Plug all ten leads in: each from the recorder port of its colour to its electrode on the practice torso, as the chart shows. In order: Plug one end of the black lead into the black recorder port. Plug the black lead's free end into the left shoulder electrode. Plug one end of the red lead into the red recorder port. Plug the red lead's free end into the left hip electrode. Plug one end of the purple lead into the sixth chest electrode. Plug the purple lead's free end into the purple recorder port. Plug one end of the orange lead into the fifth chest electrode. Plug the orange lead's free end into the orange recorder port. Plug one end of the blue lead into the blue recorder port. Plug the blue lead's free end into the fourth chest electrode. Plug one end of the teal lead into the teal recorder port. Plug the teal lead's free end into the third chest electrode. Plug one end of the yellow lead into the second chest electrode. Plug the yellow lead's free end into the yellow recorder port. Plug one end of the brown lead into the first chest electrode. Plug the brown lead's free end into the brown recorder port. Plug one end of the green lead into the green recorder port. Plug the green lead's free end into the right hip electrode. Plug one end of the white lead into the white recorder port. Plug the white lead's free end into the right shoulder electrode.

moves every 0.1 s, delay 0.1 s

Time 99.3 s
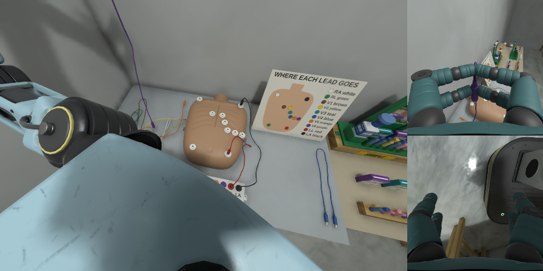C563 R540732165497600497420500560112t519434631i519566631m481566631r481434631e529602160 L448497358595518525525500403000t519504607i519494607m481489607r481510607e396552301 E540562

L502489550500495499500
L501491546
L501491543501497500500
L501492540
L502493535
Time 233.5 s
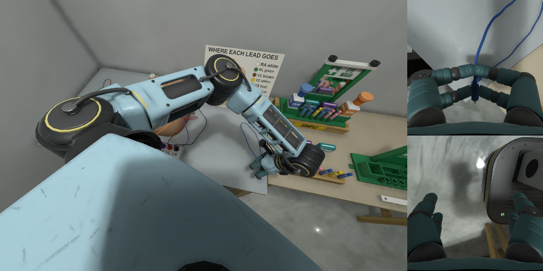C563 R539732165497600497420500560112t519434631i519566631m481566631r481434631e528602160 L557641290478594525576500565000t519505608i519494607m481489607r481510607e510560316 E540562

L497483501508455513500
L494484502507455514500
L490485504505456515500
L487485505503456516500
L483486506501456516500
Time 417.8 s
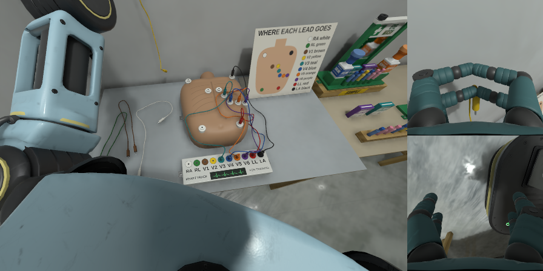C563 R560732183498600496404500528112t519434631i519566631m481566631r481434631e551602174 L453463400534514593594500465000t519502608i519493611m481496606r481509605e449523320 E520562

hold
hold
hold
hold
hold
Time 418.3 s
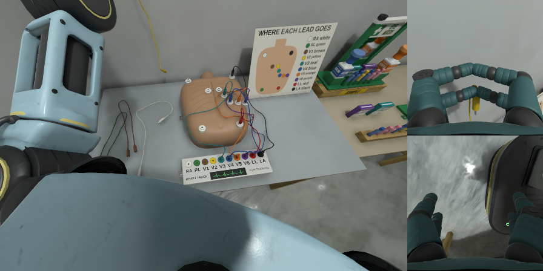C563 R560732183498600496404500528112t519434631i519566631m481566631r481434631e551602174 L453463400534514593594500465000t519502608i519493611m481496606r481509605e449523320 E520562

hold
hold
hold
hold
hold
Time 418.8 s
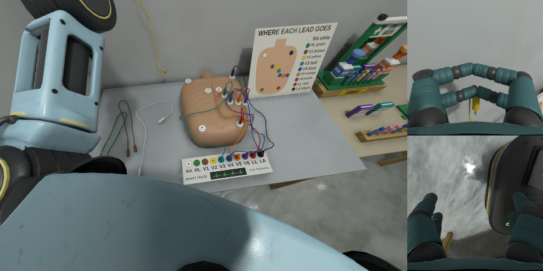C563 R560732183498600496404500528112t519434631i519566631m481566631r481434631e551602174 L453463400534514593594500465000t519502608i519493611m481496606r481509605e449523320 E520562

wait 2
L500499498499500501500
L500499497498500501500
L500498492497500502500
L501498486496500502500
L504499476496500502500
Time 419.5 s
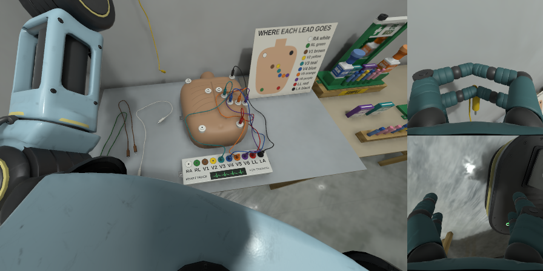C563 R560732183498600496404500528112t519434631i519566631m481566631r481434631e551602174 L453463400534516593594500465000t519502608i519493611m481496606r481509605e449522319 E520562

L507499468
L509499464497500501500
L510499464
L508499466497501501500
L507500467496502501500
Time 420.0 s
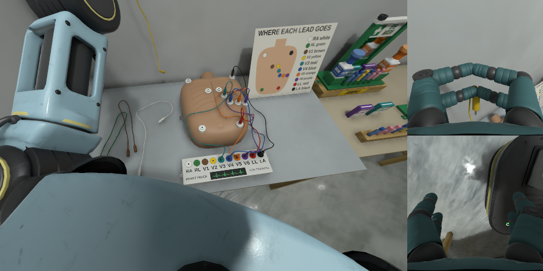C563 R560732183498600496404500528112t519434631i519566631m481566631r481434631e551602174 L455462389533520592594500466000t519502608i519493611m481496606r481509605e451524320 E520562

L504499461495502502500
L502499453495503502500e501495498
L499497445497503501500e480499501
L499497441e448501500
L498499438498503501500e426500495
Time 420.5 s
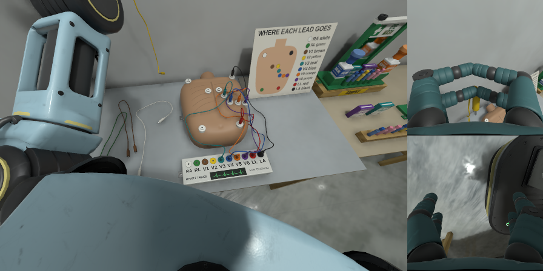C563 R560732183498600496404500528112t519434631i519566631m481566631r481434631e551602174 L456462374535525590593500464000t519502608i519493611m481496606r481509605e451523320 E520562

L499503435498504501500e418497487
L499505434498507500500e428496482
L501506437500510499500e442497481
L501506443501513498500e456502484
L500508451502515498500e465505487
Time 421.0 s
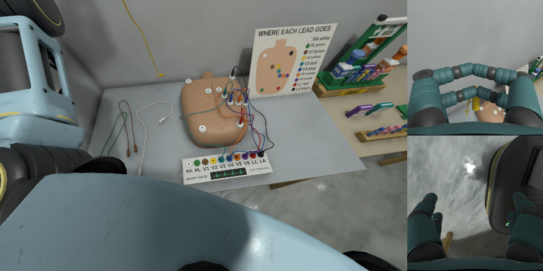C563 R560732183499600496404500528112t519434631i519566631m481566631r481434631e552602174 L456462350539524589592501460000t519502608i519493611m481496606r481509605e426523316 E520562

L498510456502514498500e469508488
L495513459501511499500e466510485
L493513460501508499500m500515485e464509481
L491512459501506499500e463506477
L491509461502506499500e465506476
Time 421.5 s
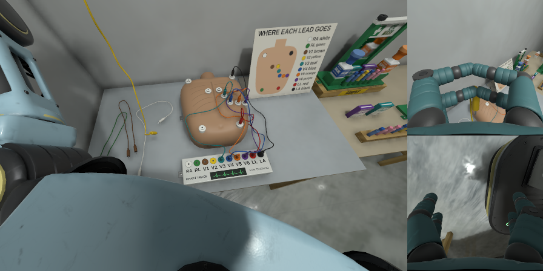C563 R560732183498600496404500528112t519434631i519566631m481566631r481434631e551602174 L455466333552520583585500447000t519502608i519493611m481496606r481508605e412526311 E520562

L493505465503509498500e468508477
L496504473503511498500e471512479
L498506484503512498500e474517481
L499509492502511498500e477521484
L500512497e480522486
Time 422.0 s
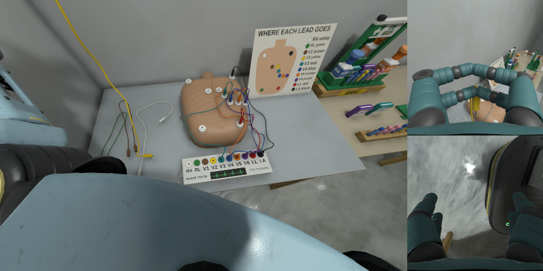C563 R560732183498600496404500528112t519434631i519566631m481566631r481434631e552602175 L453469321561516578579501439000t519502608i519493611m481496606r481509606e400529303 E520562

L500513498501505499500
L501511499
L501508499
hold
hold
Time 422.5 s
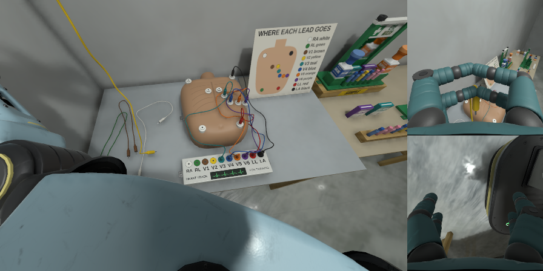C563 R560732183499600496404500528112t519434631i519566631m481566631r481434631e552602175 L453473320566513574574501433000t519502608i519493611m481496606r481509606e394536298 E520562

hold
hold
hold
hold
L502500500
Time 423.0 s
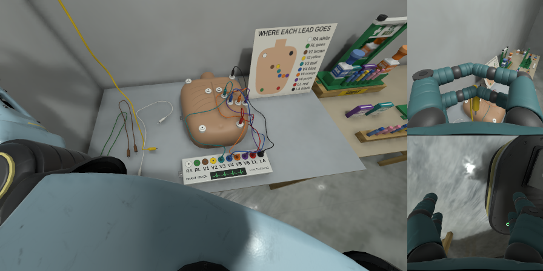C563 R560732183499600496404500528112t519434631i519566631m481566631r481434631e552602175 L452474320566513574574501433000t519502608i519493611m481496606r481509606e393537297 E520562

L502501501
hold
hold
hold
hold
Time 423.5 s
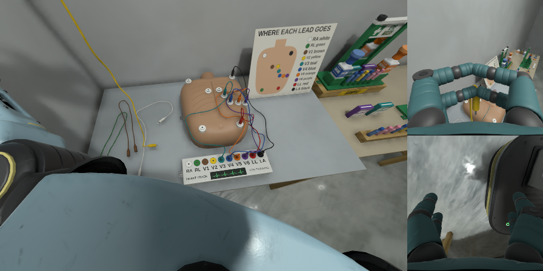C563 R560732183498600496404500528112t519434631i519566631m481566631r481434631e552602175 L453474320566513574574501433000t519502608i519493611m481496606r481509606e393537297 E520562

hold
hold
hold
hold
hold
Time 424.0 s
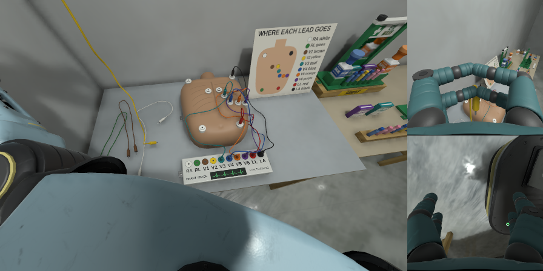C563 R560732183498600496404500528112t519434631i519566631m481566631r481434631e552602175 L453474320566513574574501433000t519502608i519493611m481496606r481509606e393537297 E520562

hold
hold
hold
hold
hold
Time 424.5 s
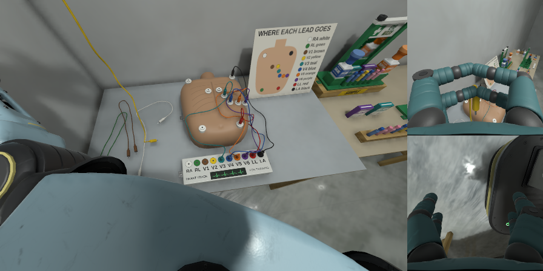C563 R560732183498600496404500528112t519434631i519566631m481566631r481434631e552602175 L453474320566513574574501433000t519502608i519493611m481496606r481509606e393537297 E520562

hold
hold
hold
hold
hold
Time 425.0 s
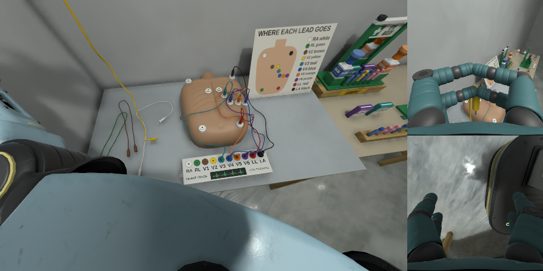C563 R560732183498600496404500528112t519434631i519566631m481566631r481434631e552602175 L453474320566513574574501433000t519502608i519493611m481496606r481509606e393537297 E520562

hold
hold
hold
hold
hold
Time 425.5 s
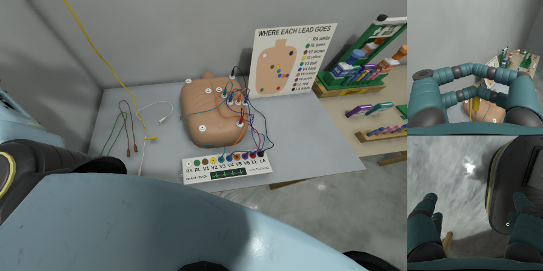C563 R560732183498600496404500528112t519434631i519566631m481566631r481434631e552602175 L453474320566513574574501433000t519502608i519493611m481496606r481509606e393537297 E520562

hold
hold
hold
hold
hold
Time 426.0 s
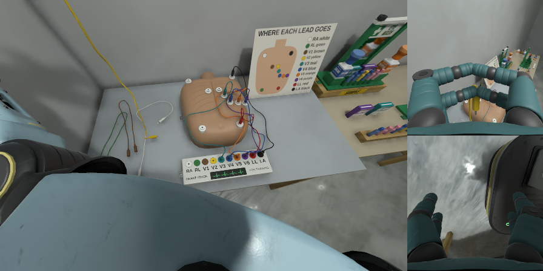C563 R560732183499600496404500528112t519434631i519566631m481566631r481434631e552602175 L453474320566513574574501433000t519502608i519493611m481496606r481509606e393537297 E520562

hold
hold
hold
hold
hold
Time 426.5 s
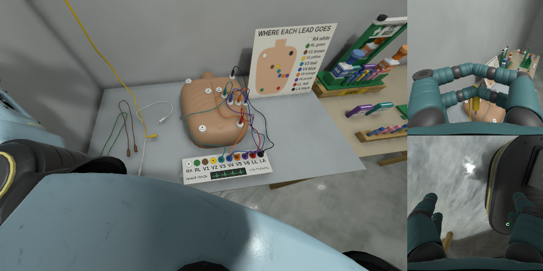C563 R560732183498600496404500528112t519434631i519566631m481566631r481434631e552602175 L453474320566513574574501433000t519502608i519493611m481496606r481509606e393537297 E520562

hold
hold
hold
hold
hold
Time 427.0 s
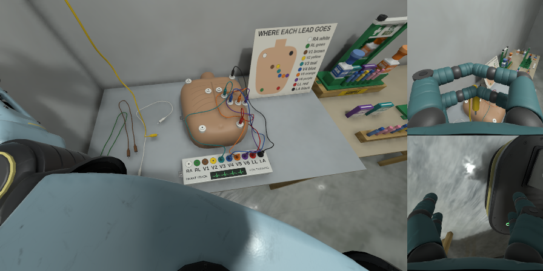C563 R560732183498600496404500528112t519434631i519566631m481566631r481434631e552602175 L453474320566513574574501433000t519502608i519493611m481496606r481509606e393537297 E520562

hold
hold
hold
hold
hold
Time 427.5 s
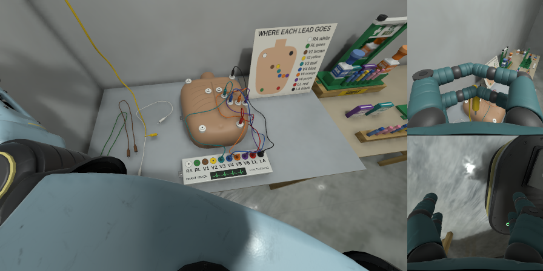C563 R560732183498600496404500528112t519434631i519566631m481566631r481434631e552602175 L453474320566513574574501433000t519502608i519493611m481496606r481509606e393537297 E520562

hold
hold
hold
L503502505
L505506510500501500500
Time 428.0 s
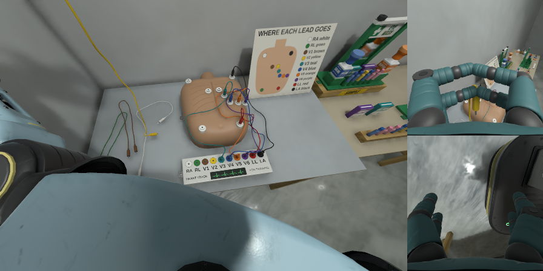C563 R560732183498600496404500528112t519434631i519566631m481566631r481434631e552602175 L453474320566513574574501433000t519502608i519493611m481496606r481509606e393537297 E520562

L508511517500502500500
L510515523500504500500
L512519530500507500500
L514523535500511500500
L517530540500516500500
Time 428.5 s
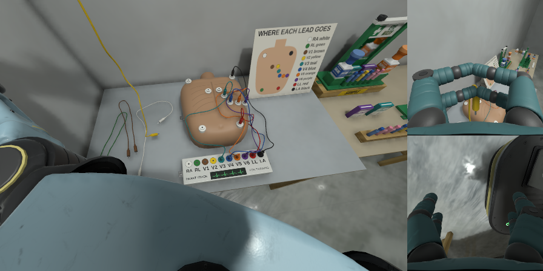C563 R560732183498600496404500528112t519434631i519566631m481566631r481434631e552602175 L455478326569513571572500430000t519502608i519493611m481496606r481509606e391542296 E520562

L521539544500521500500
L525549545500526499500
L528558544500528499500
L530564540500528499500
L532567536500526499500
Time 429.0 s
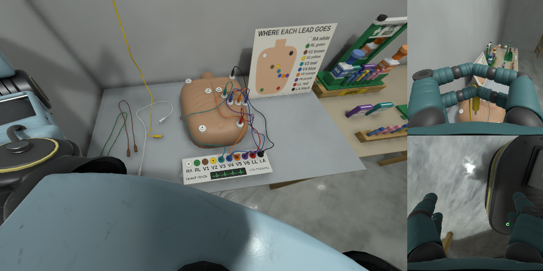C563 R560732183498600496404500528112t519434631i519566631m481566631r481434631e552602174 L464493342586513549549500413000t519502608i519493611m481496606r481509606e399559304 E520562

L534568531500522500500
L536568528500519500500
L538568525500515500500
L541568523499512500500
L544567520500509500500
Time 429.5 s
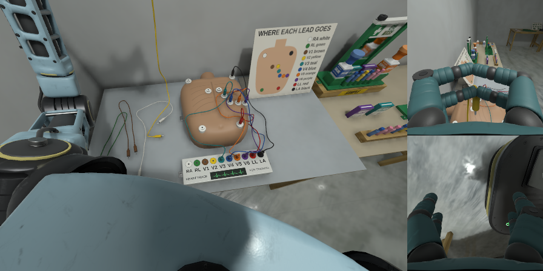C563 R560732183498600496404500528112t519434631i519566631m481566631r481434631e552602174 L477519354597512521521500402000t519502608i519493611m481496606r481509606e412578306 E520562

L546565517500506500500
L549564515500504500500
L550563513
L552562511500502500500
L554561509500502500500
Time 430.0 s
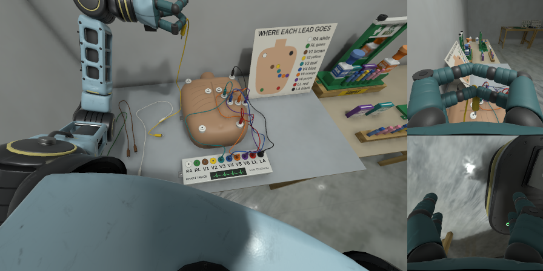C563 R560732183498600496404500528112t519434631i519566631m481566631r481434631e551602174 L494544361599511512512500401000t519502608i519493611m481496606r481509606e421591303 E520562

L554561508500503500500r500485486
L553562508500503500500
L549562507500503500500
L543562506500503500500
L534558504
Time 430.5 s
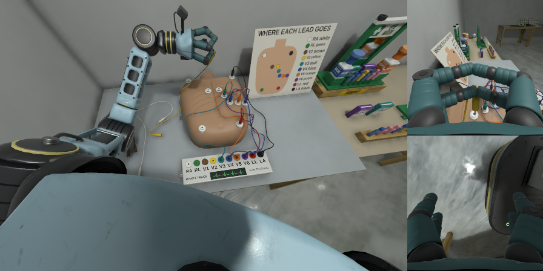C563 R560732183498600496404500528112t519434631i519566631m481566631r481434631e551602174 L514568365599510507507500400000t519502608i519493611m481496606r481509606e432599299 E520562

L525552502500501501500
L516542501
L509531500
L504519500
L501510500
